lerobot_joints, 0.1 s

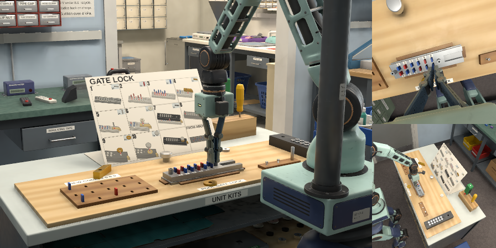R joints -39 19 -27 125 13 39 3, 399 99 953, 0 0 -100, 1 -100 0, 4. Torso joints 376. Base. Camera -841 912 1395, 84 -49 -23, -50 -86 0
{"j1.pos": -39.2, "j2.pos": 18.7, "j3.pos": -27.2, "j4.pos": 124.6, "j5.pos": 13.4, "j6.pos": 39.4, "j7.pos": 2.5, "grip.pos": 3, "t1.pos": 375.8, "forward.pos": 0.0, "left.pos": 0.0, "turn_left.pos": 0.0}

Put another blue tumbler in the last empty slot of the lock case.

{"j1.pos": -38.8, "j2.pos": 19.3, "j3.pos": -26.8, "j4.pos": 124.8, "j5.pos": 13.9, "j6.pos": 38.6, "j7.pos": 2.1, "grip.pos": 0, "t1.pos": 375.8, "forward.pos": -0.1, "left.pos": 0.2, "turn_left.pos": 0.0}
